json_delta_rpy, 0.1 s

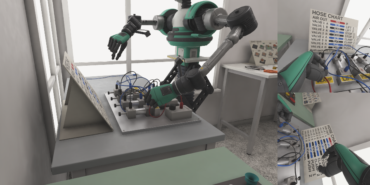R 525 216 236, 36 -5 -93, 60 77 19, 14, tips 15 26 125, 15 68 125, 6 43 74, -10 40 66, -22 39 59. L 427 460 78, 15 -72 -68, -98 -17 -3, 0, tips 16 -37 124, 16 -59 125, 7 -45 63, -10 -43 56, -22 -42 51. Base. Camera 698 1172 365, -28 -91 -31, -95 30 0

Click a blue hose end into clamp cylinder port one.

{"left": {"position": {"x": 0.0, "y": 0.0, "z": -1.0}}}
